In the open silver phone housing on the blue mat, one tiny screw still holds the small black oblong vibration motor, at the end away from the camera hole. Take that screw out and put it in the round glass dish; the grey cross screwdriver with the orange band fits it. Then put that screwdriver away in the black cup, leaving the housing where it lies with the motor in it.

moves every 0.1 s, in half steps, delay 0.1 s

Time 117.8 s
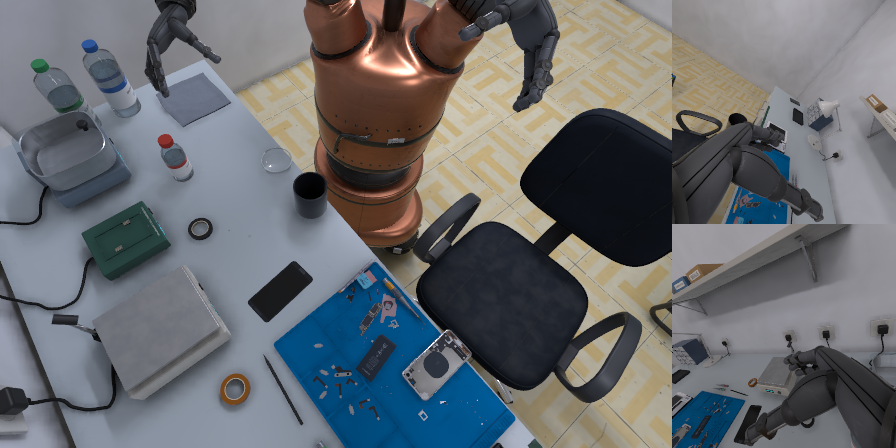C562 R443612380559541430422507438081t513490603i518589604m503590605r489590602e470540470 L548570336439520423423461551081t513510603i518411604m503411605r489410602e604540442

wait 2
Li501500500r500509501
Lm501500500r500536496
Li502500500m502500500r502553473
Lr502543457
Lr502520463
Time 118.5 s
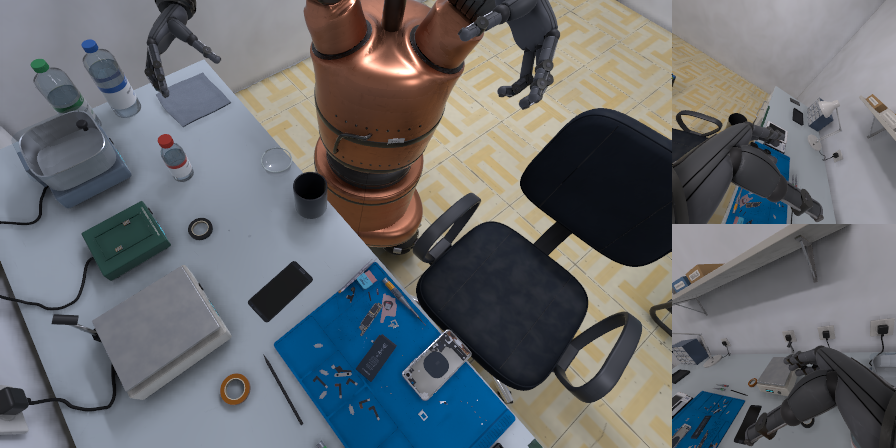C562 R443612380559541430422507438081t513490603i518589604m503590605r489590602e470540470 L548570336439520423423461551081t513510603i519411604m504411605r489447596e604540442

hold
Lr500501494
Lr500500496
Lr500499496
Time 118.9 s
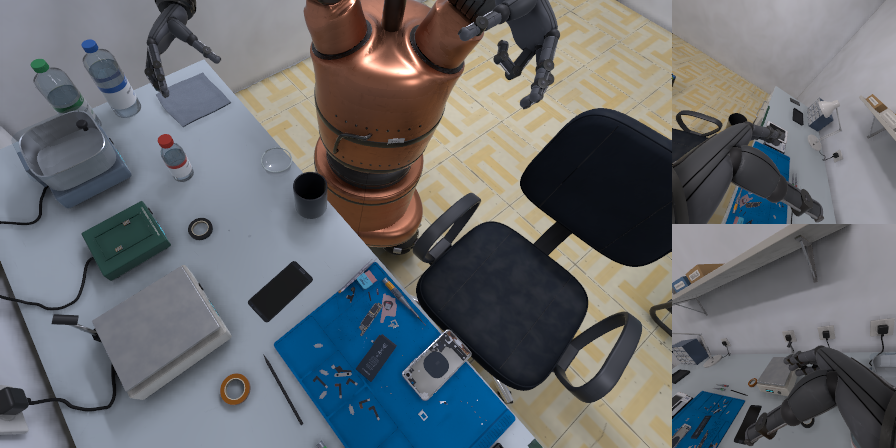C562 R443612380559541430422507438081t513490603i518589604m503590605r489590602e470540470 L548570336439520423423461551081t513511603i520411604m505411605r491467559e604540442

Ri501500500r500491501
Rm501500500r500464495
Ri502500500m502500500r502447473
Rr502457456
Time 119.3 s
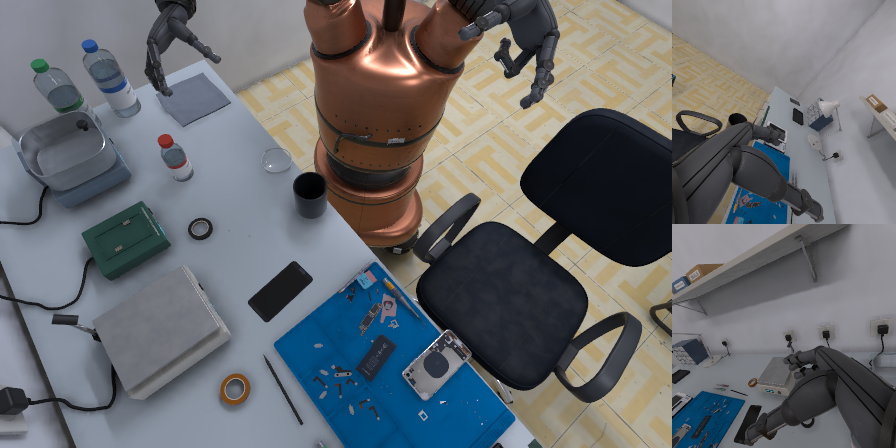C562 R443612380559541430422507438081t513490603i518589604m504590605r489576603e470540470 L548570336439520423423461551081t513511603i520411604m505411605r491466555e604540442

Rr502481464
Rr501496482
Rr500499494
Rt500501500i500499500m500499500r500501495 Lt500499500i500501500m500501500
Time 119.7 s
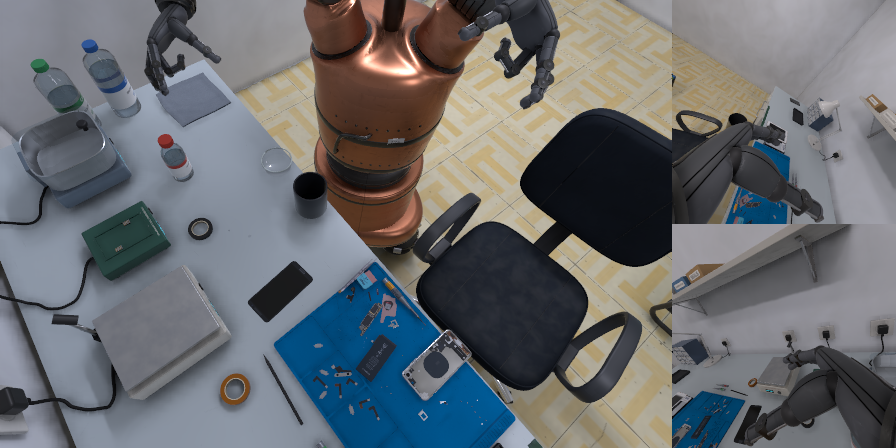C562 R443612380559541430422507438081t513489603i520589604m505590605r491533560e470540470 L548570336439520423423461551081t513511603i520411604m505411605r491466555e604540442

R505500489498498498500t500512501i500485501m500488500 L499510496499506494500t500488501i500515501m500512500
R512500472500498492500t500512501r500501498 L498528491497518485500t500489501
R519500461499496487500t500514501i500488500m500488500 L497542487495524478500t500486501i500512500m500512500
R522500458499496487500t500513500i500489500m500488500 L497544487493526476500t500488500i500511500m500512500
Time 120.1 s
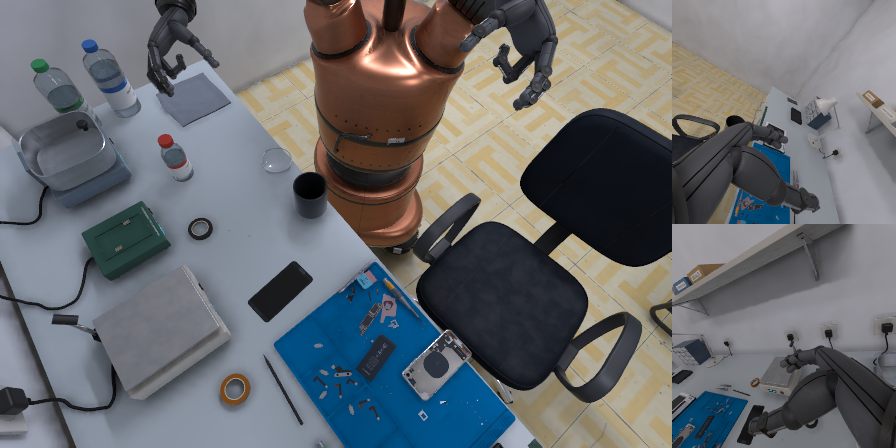C562 R444612378560539431422509438068t513499604i520577606m505580605r491534556e469541469 L547573335436523427424466556068t513502604i520423606m505420605r491466555e604540441

R521502460498496489500t500513500i500488500m500488500 L494544488495528476500t500487500i500512500m500512500
R525502463498496489500t500513500i500488500m500488500 L494544488495526476500t500487500i500512500m500512500
R530504466498496489500t500510500i500495500m500489500 L495542487495526476500t500489500i500511500m500512500
R530504466498496489500t500503500i500496500m500495500 L495542487495526476500t500490500i500505500m500508500
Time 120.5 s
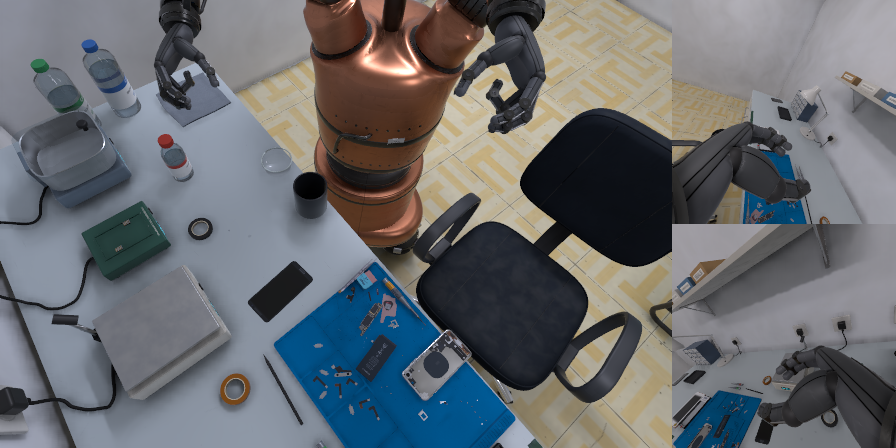C562 R449612369566533432426515435039t513514605i520563605m505566605r491534555e465542464 L546583333427533439432482571039t513487605i520437605m505434605r491466555e604540439

R532504468496496489500t500503500m500496500 L495544487495526476500t500497500i500504500m500505500
R533506471497496487500t500507498i500494499m500496499r500500499 L494544488495526476500t500496500m500503500
R535506473499496487500t500501500i500499500m500499500r500499500 L494542488495526476500t501493498i500506499m500505499
R535506473498496489500 L494542488495528476500t500498500i500501500m500501500
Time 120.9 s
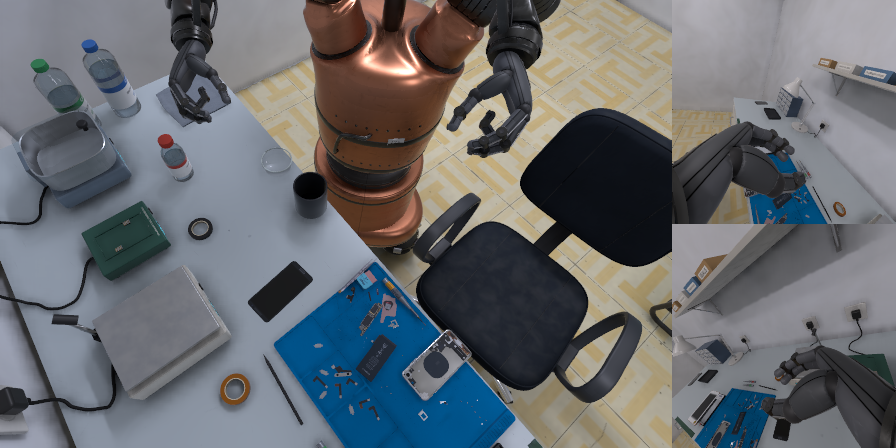C562 R457613362571526434429520432026t513520604i520558605m505559605r491534555e461544459 L545593330424544453445495584024t513479605i520444605m505443605r491466555e602541433

R535506473498496489500m500501500r500500501 L495542487495528478500
R537506473498496489500t500499500 L493542486495526476500m500499500
R537508473498496489500 L492542488495526476500
R539508474499496487500 L490542490495528476500
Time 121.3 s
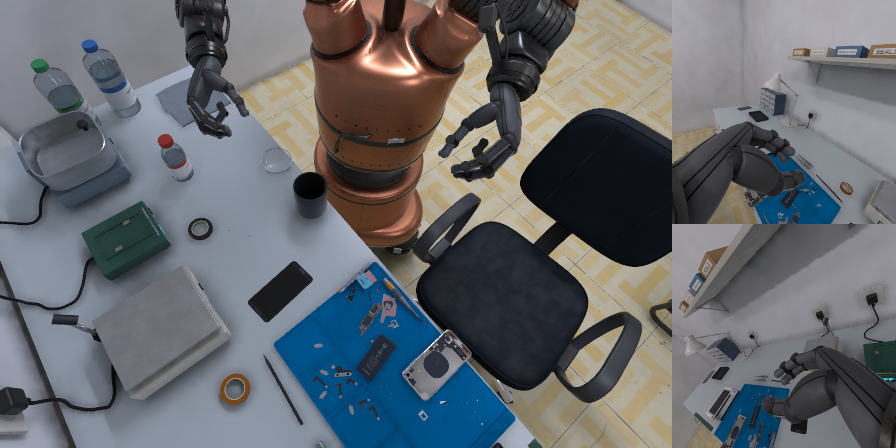C562 R464614356574519436433525430027t513519605i520559605m505559605r491534556e459546454 L544602328425556466463506593020t513477605i520445605m505444605r491466555e602543426

R537506473499496487500 L492542488495526476500
R537506473498494489500 L492542488495526476500
R535506473496494489500 L492542488495526476500
R535506471497496487500 L492542488495526478500
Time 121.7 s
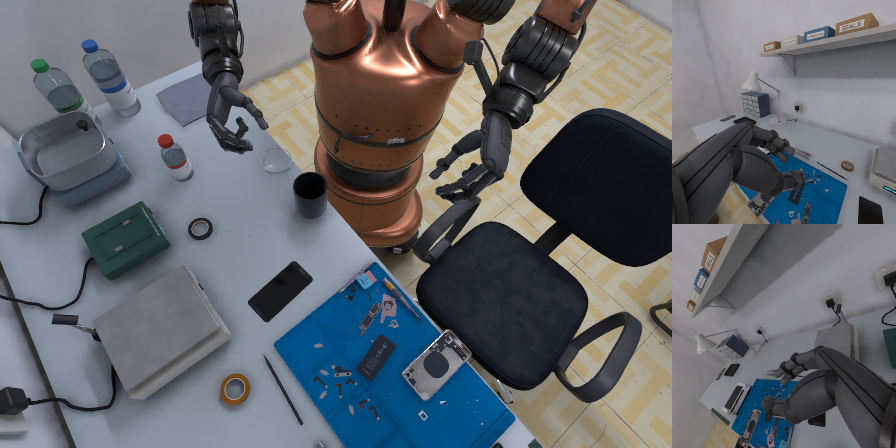C562 R473616350578512439438530427027t513520604i520559605m505559605r491534556e456548447 L542612326430569479484514598020t513477605i520445605m505444605r491466555e604548417

R533506471499496487500 L492542488495528478500
R533504471498496489500 L493542486495526476500
R534504469498496489500 L492542488493526476500
R532504468499496487500 L490542490493526476500
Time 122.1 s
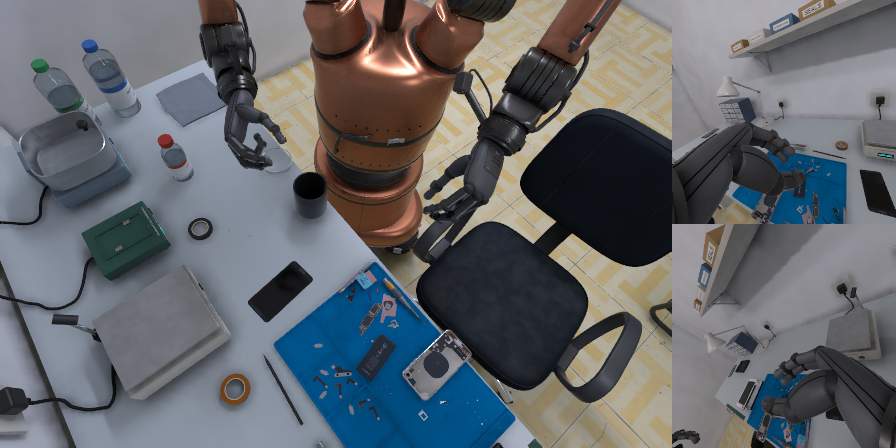C562 R480617344581503441444534425027t513520604i520559605m505559605r491534556e455552440 L541622323440579489507518598020t513477605i520445605m505444605r491466555e608555408

R532506468499496487500 L492544488495526476500
R532504468496496489500 L490544490495526478500
R532504466498496489500 L492544490495526478500
R532504468499496487500 L490542490495526476500
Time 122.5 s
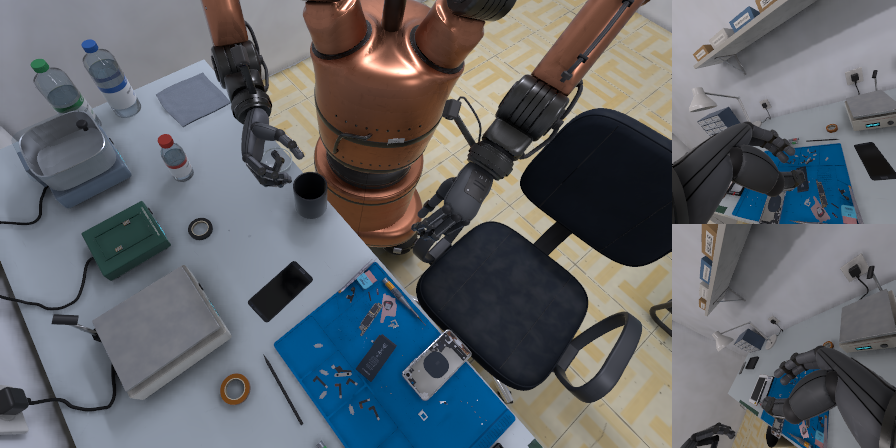C562 R487617337583495444450538422027t513520604i520559605m505559605r491534556e453556432 L539632321454589497530519594020t513477605i520445605m505444605r491466555e611563400

R532506468499496487500 L490542490495526476500
R534506469499496487500 L490544490495526476500e502548464
R534504469496496489500 L492544488495526476500
R532504468496496489500e495530466 L492544490495526476500
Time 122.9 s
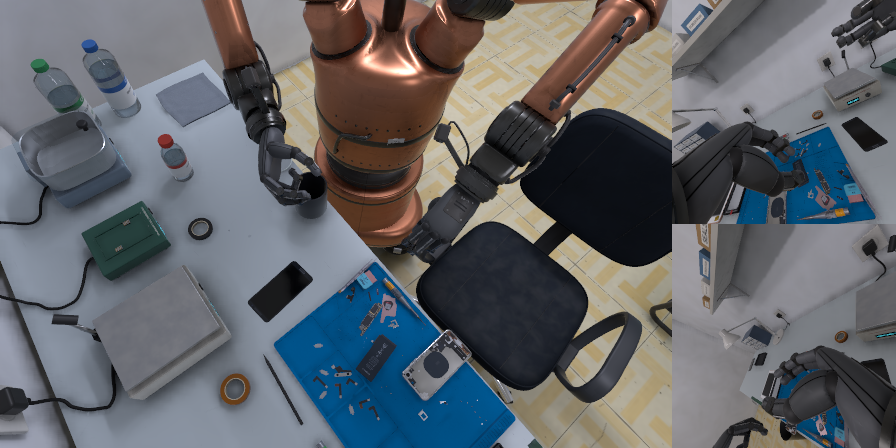C562 R495618330584487447456541420027t513520604i520559605m505559605r491534556e453561424 L538642319470595501551515585020t513477605i520445605m505444605r491466555e612573392

R532506468499496487500 L490544492495526476500
R532506468499496487500 L488544491495526476500
R534504467499496487500 L488544489495526476500
R534504467498496489500 L490544490495526476500
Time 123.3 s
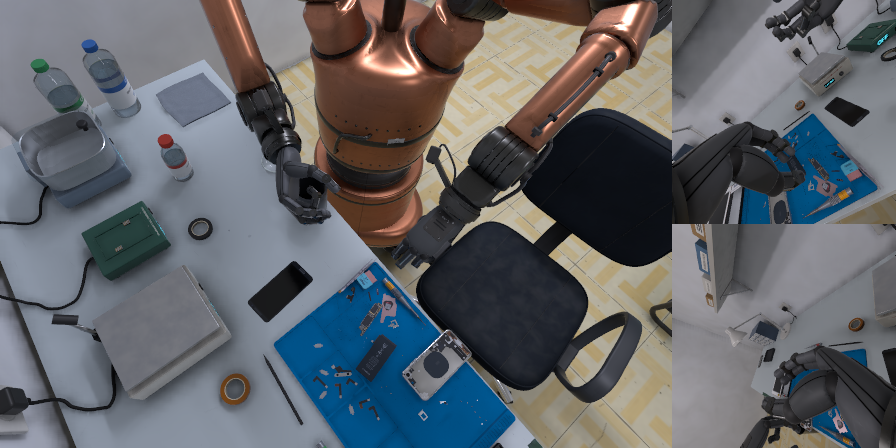C562 R502619323584478450462544418027t513520604i520559605m505559605r491534556e453567416 L536652317488599502568507573020t513477605i520445605m505444605r491466555e609582385

R524504477498496491500 L493532494496518483500
R510502492499498496500 L498514498497508493500
R502498500
L502498502500500500500
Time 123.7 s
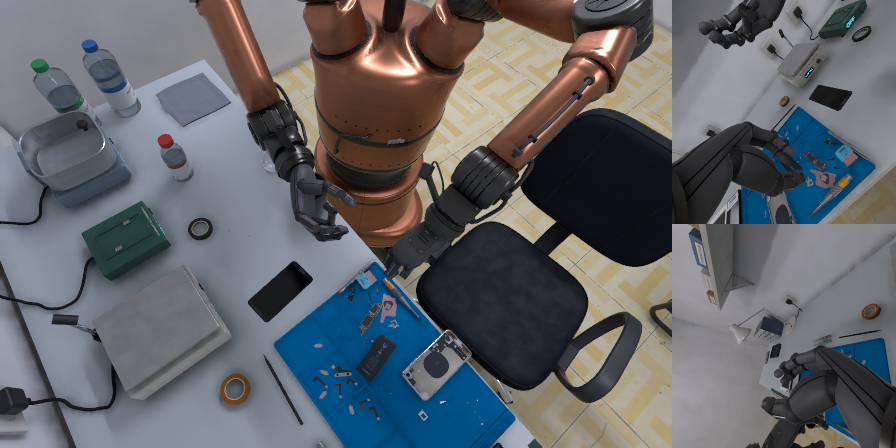C562 R507620318584473452467545417027t513520604i520559605m505559605r491534556e454572411 L535659315500600500578500562020t513477605i520445605m505444605r491466555e605587381

hold
hold
R500502502 L500500500
R500510502e498510500 L500508500e500512500
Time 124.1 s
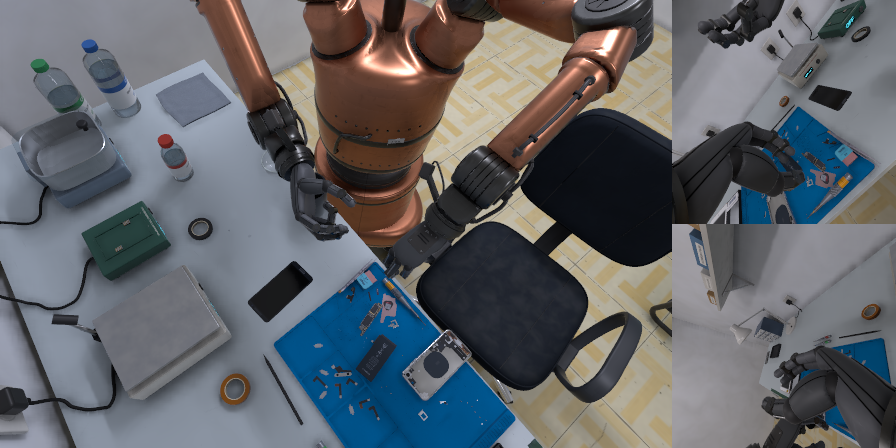C562 R507620318583473452467545417027t513520604i520559605m505559605r491534556e454571411 L535659315500600500578500562020t513477605i520445605m505444605r491466555e605587381

R500524500e498526502 L500524500e500526500
R500540500e498540500 L500540500e500540500
R500550500e499548496 L500550500e500546498
R500550500e499548496 L500550502e500546498
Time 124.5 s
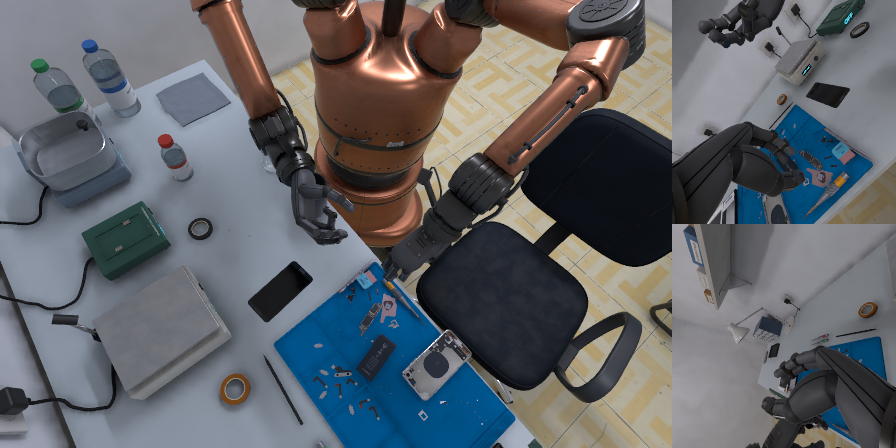C562 R507625318584473452467545417027t513520604i520559605m505559605r491534556e454577411 L535664315500600500578500562020t513477605i520445605m505444605r491466555e605592381

R500544500e500544498 L500544502e500542500
R500540502e500542500 L500542500e500542500
R500536502e500538502 L500538500e500540500
R500534500e502536502 L500534500e500536502
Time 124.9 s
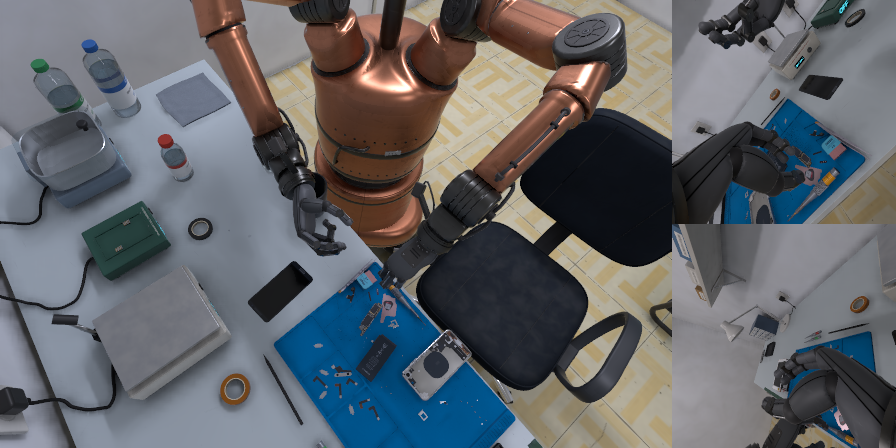C562 R507636318584473452467545417027t513520604i520559605m505559605r491534556e454586410 L535674315500600500578500562020t513477605i520445605m505444605r491466555e605602381

R500524500e503530507 L500522500e502532502
hold
hold
hold
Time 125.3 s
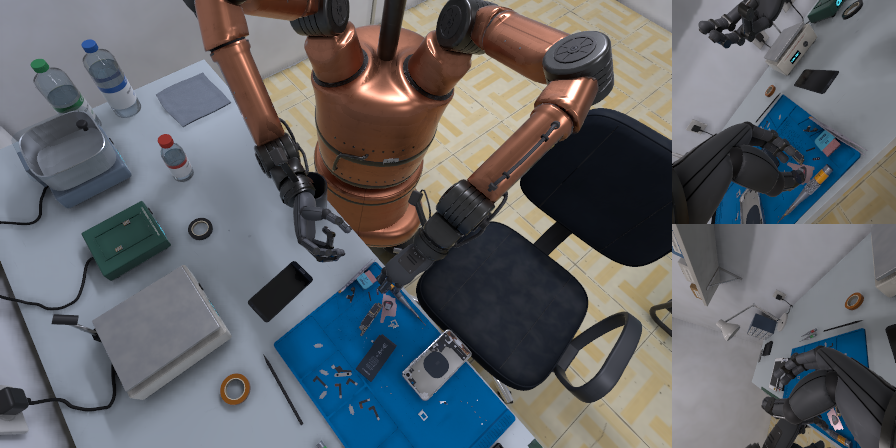C562 R507641318583473452467545417027t513520604i520559605m505559605r491534556e454592411 L535680315500600500578500562020t513477605i520445605m505444605r491466555e605608381

hold
hold
L503520507
L506538510
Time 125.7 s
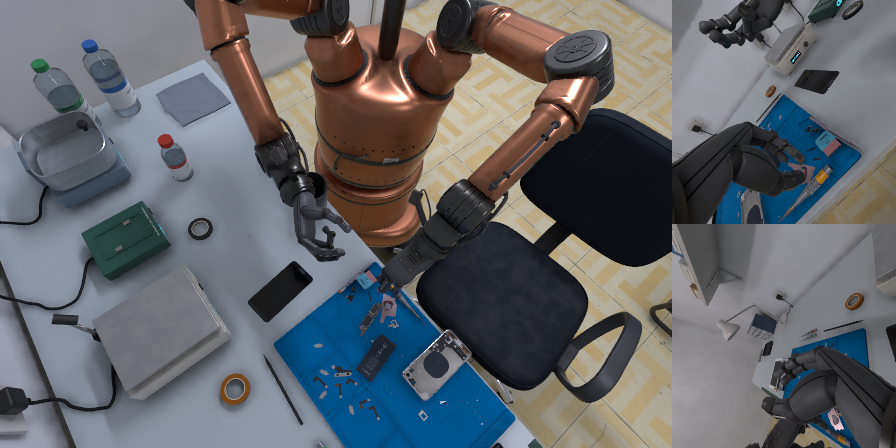C562 R507641318583473452467545417027t513520604i520559605m505559605r491534556e454592411 L535679315500600500578500562020t513477605i520445605m505444605r491466555e605608381

L506544510
L504542509
L503534507
L502524502
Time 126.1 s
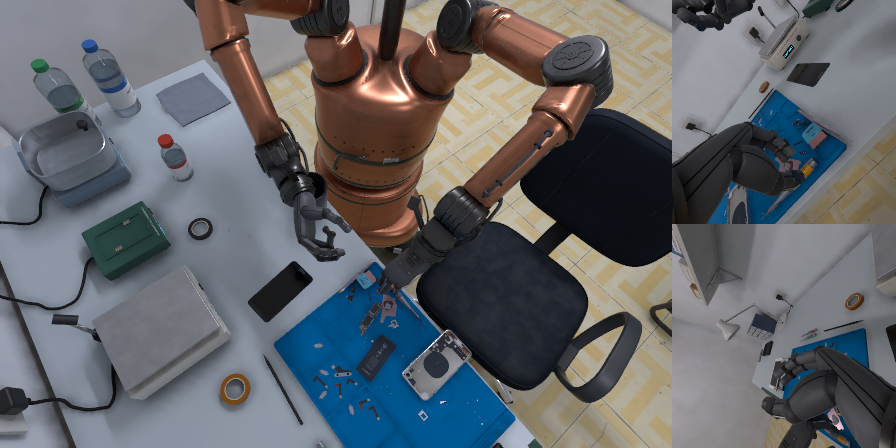C562 R507641318584473452467545417027t513520604i520559605m505559605r491534556e454592411 L536688317500600500578500563020t513477605i520445605m505444605r491466555e605610380

L500516500
L496510499
L495506497
L497506497
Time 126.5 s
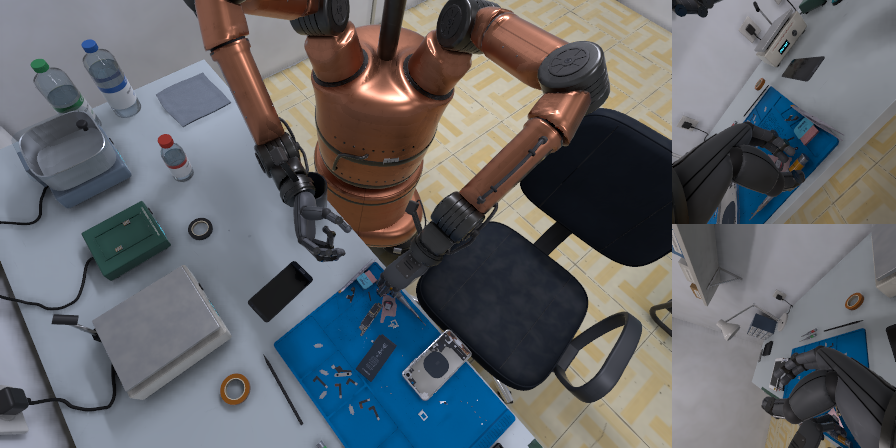C562 R507641318584473452467545417027t513520604i520559605m505559605r491534556e454592411 L536692317500600500578500562020t513477605i520445605m505444605r491466555e605612379

L498506498
L498504500
hold
hold
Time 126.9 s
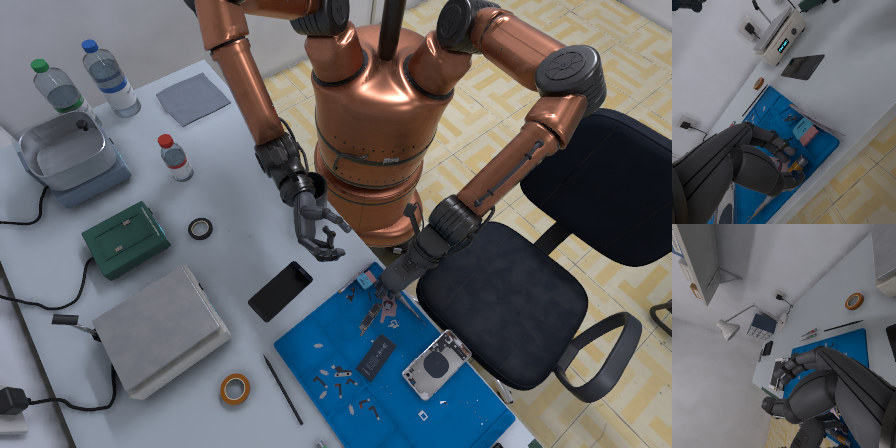C562 R507641318584473452467545417027t513520604i520559605m505559605r491534556e454592411 L535693316500600500578500562020t513477605i520445605m505444605r491466555e604613379

hold
L502502500
L502504500
L500504500
hold
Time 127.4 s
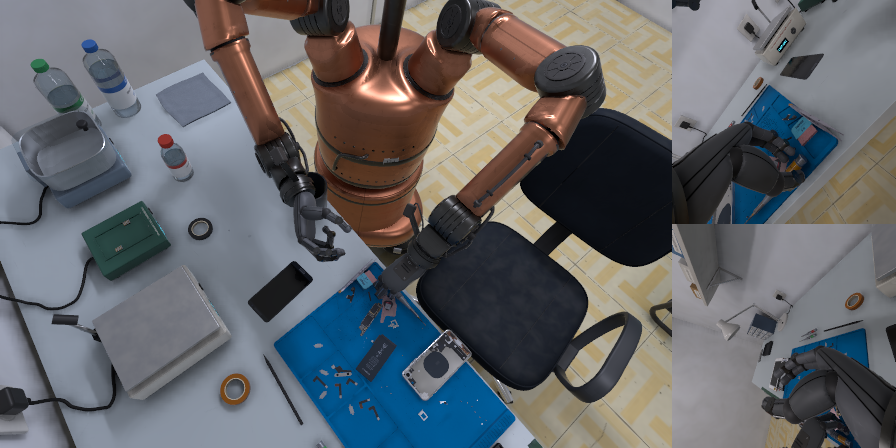C562 R507641318584473452467545417027t513520604i520559605m505559605r491534556e454592411 L536694316500600500578500562020t513477605i520445605m505444605r491466555e604613378

hold
hold
L500502500
L500504500
Lt500499499
hold
hold
L500504500
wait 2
Lt500496500i500505500m500505500
hold
Li500506500m500505500
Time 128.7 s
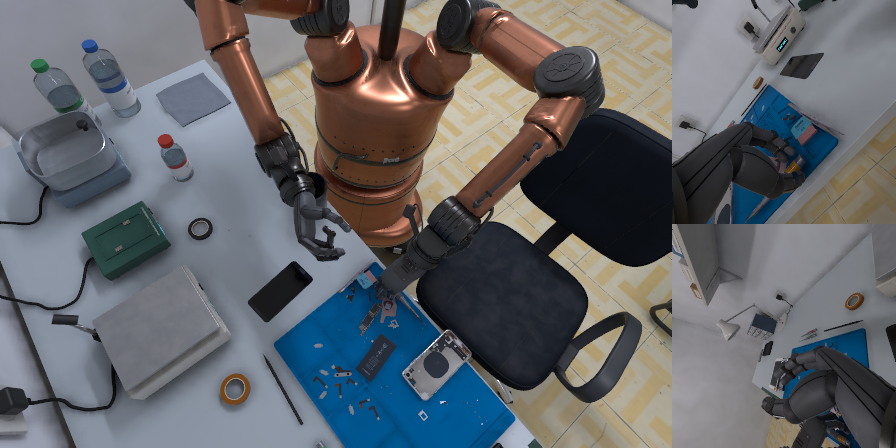C562 R507641318584473452467545417027t513520604i520559605m505559605r491534556e454592411 L535694316500600500578500562020t513478604i520446606m505445605r491466555e604613378

Lt500495500i500506500m500505500
Li500506500m500505500
Lt500494500i500506500m500505500
Lt500495500i500503500m500505500
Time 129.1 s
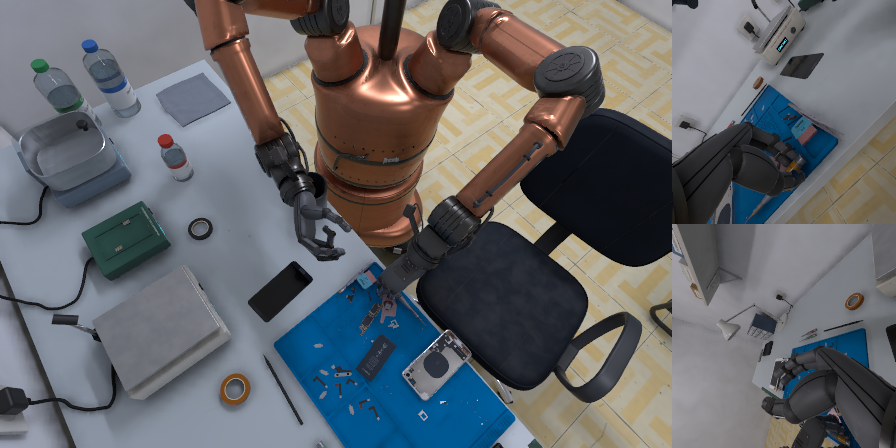C562 R507641318584473452467545417027t513520604i520559605m505559605r491534556e454592411 L535694316500600500578500562012t513477605i520453606m505452605r491466555e604613378

Lt500498499i500501499m500503500
Lt500492498i499505498m500501499
Lt501488497i499506498m500502498r500500498
hold
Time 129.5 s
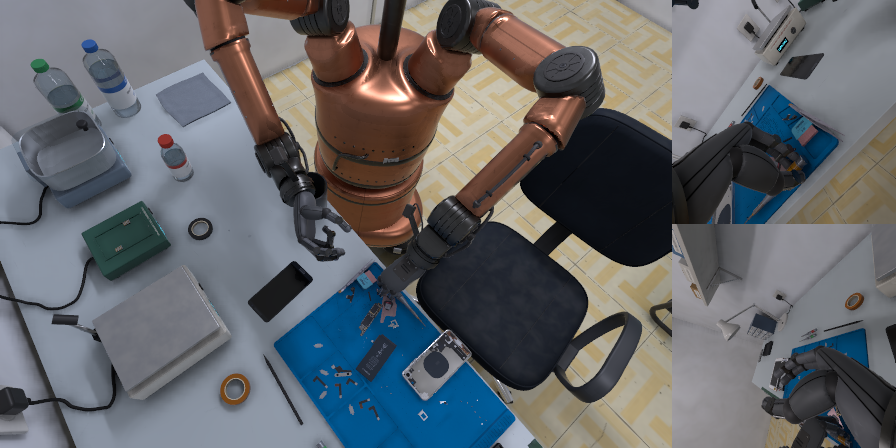C562 R507641318583473452467545417027t513520604i520559605m505559605r491534556e454592411 L535694316500600500578500562010t513477605i520455606m505455606r491466555e604613378

Lr500500497
hold
Lr500500498
Lr500500498
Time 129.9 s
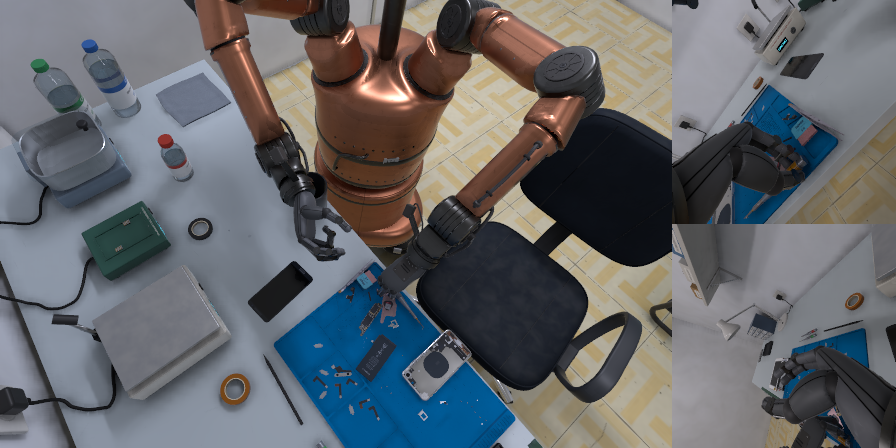C562 R507641318584473452467545417027t513520604i520559605m505559605r491534556e454592411 L535694316500600500578500563009t513477605i521456606m506454605r491466552e604613378

hold
L500502500r500499498
L500498500
L500492500
L500486500m499504498r500499499
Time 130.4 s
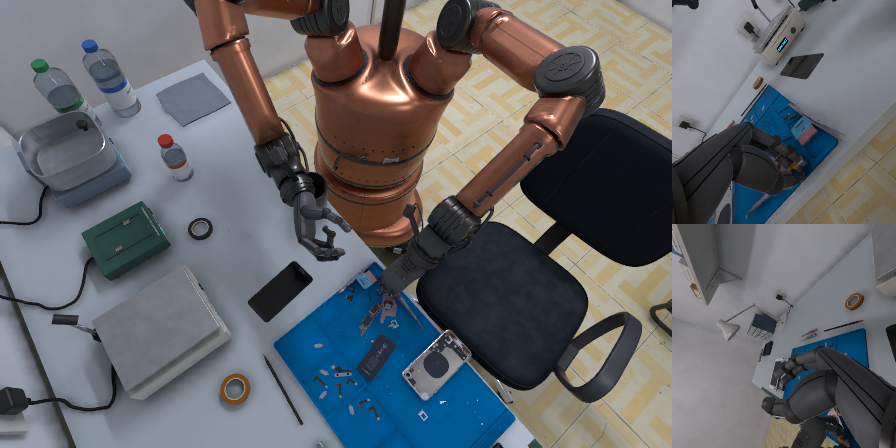C562 R507641318583473452467545417027t513520604i520559605m505559605r491534556e454592411 L535694316500600500578500562009t513476605i521456606m506454605r491465549e604613378

L500482502
L500480502
L500484500
hold
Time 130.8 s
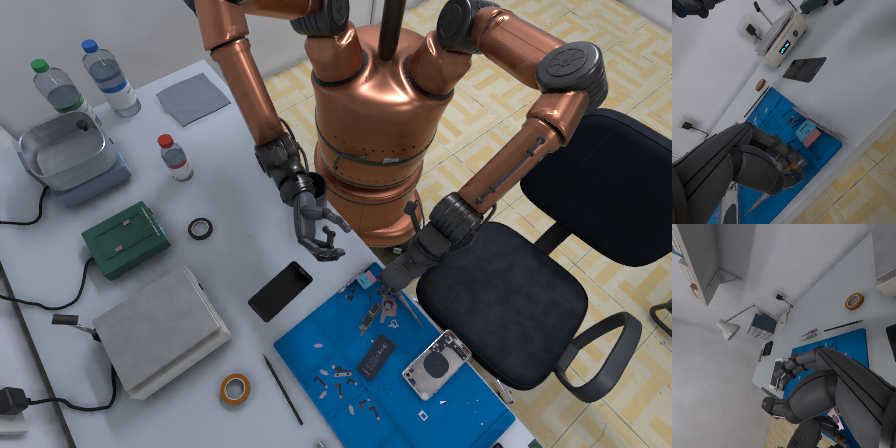C562 R507641318584473452467545417027t513520604i520559605m505559605r491534556e454592411 L535691316500600500578500562009t512476605i521455606m505454605r491464549e604611379

hold
hold
L498468498502494502500
L497438495503488507500
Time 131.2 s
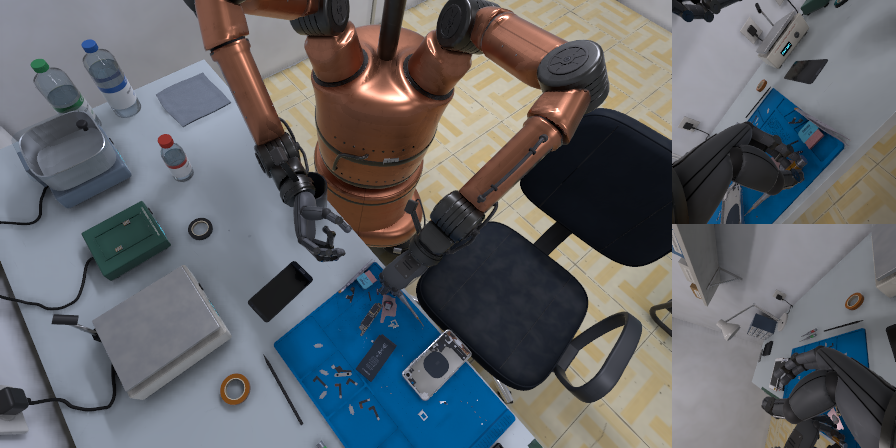C562 R507641318584473452467545417027t513520604i520559605m505559605r491534556e454592411 L536689316500600501578500563009t512476605i521455606m505454605r491464549e604611379

L494432492504482511500
L492444488505478513500
L493450486507474516500
L491452486507472516500
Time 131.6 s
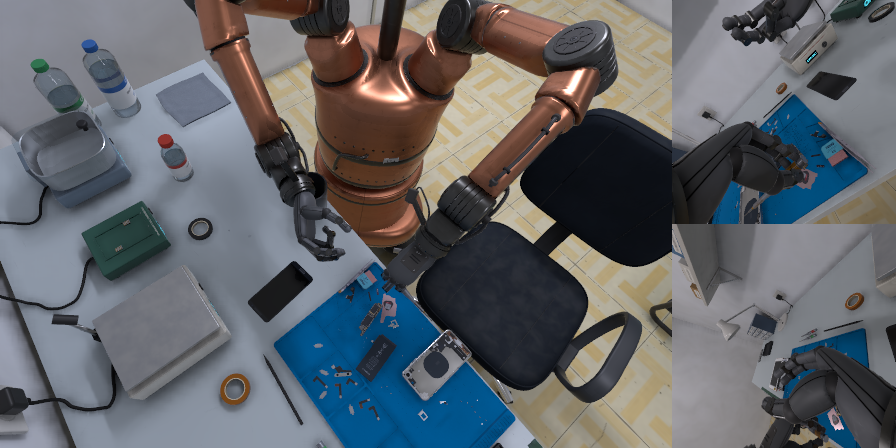C562 R507641318584473452467545417027t513520604i520559605m505559605r491534556e454592411 L534676314491600503568504574009t512476605i521455606m505454605r491464549e604605382

L491454486507472516500e496480509
L491456486506472518500t503489497
L493456484508470518500
L491456486508470518500
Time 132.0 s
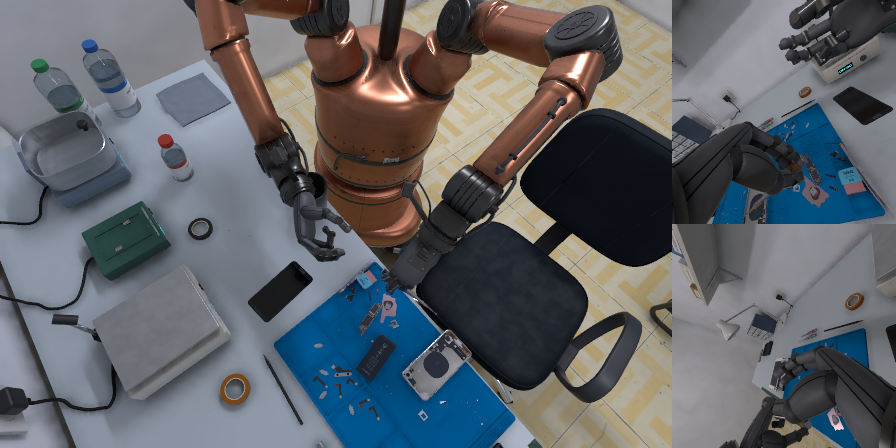C562 R507641318584473452467545417027t513520604i520559605m505559605r491534556e454592411 L532666311477597505550507587009t513476605i521455606m505454605r491464549e603600384

L491456486506472518500
L493456486507472516500i498507497
L493454486507470516500
L491454486507470516500
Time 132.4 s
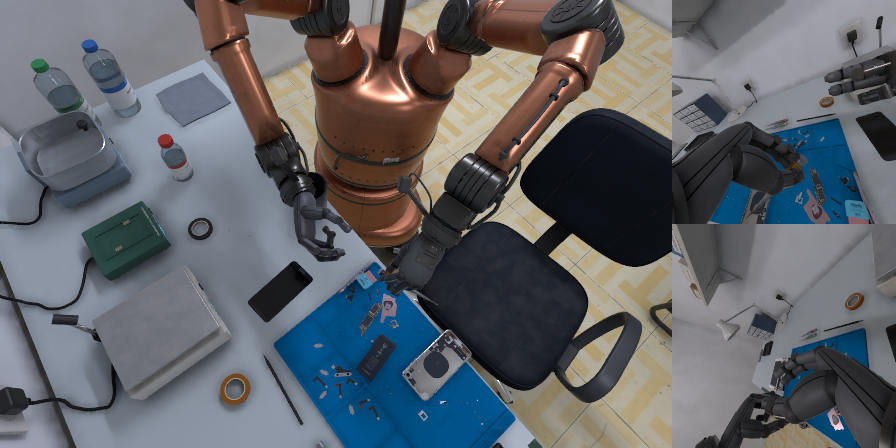C562 R507641318584473452467545417027t513520604i520559605m505559605r491534556e454592411 L529657307464593504528507596009t513476605i521455606m505454605r491464549e600594387

L491456486506472518500
L491456486506472518500
L490456488507472516500
R502500498500500498500 L490456488507472516500
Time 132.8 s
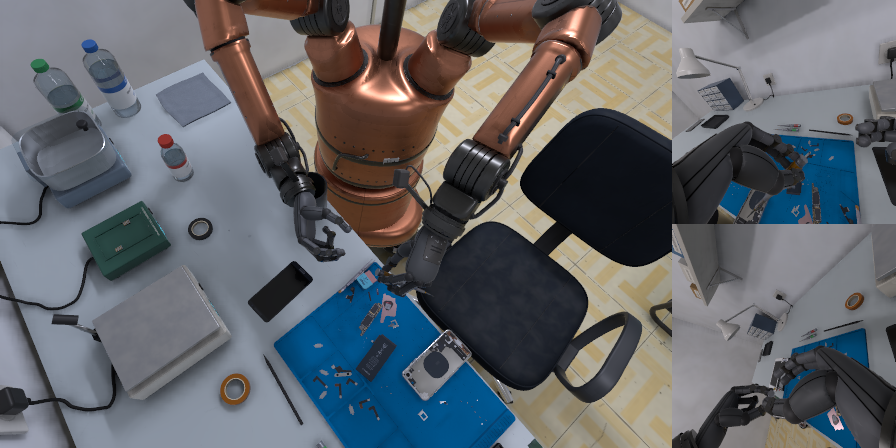C562 R507641318584473452467545417027t513520604i520559605m505559605r491534556e454592411 L527647304452588499506505600009t513476605i521455606m505454605r491464549e595588390

R514502485501500486500 L490456488506470518500
R525502469502498474500 L490456488508470518500
R531504462503496470500 L490456488509472516500
R531502462503496470500 L491456486507472516500
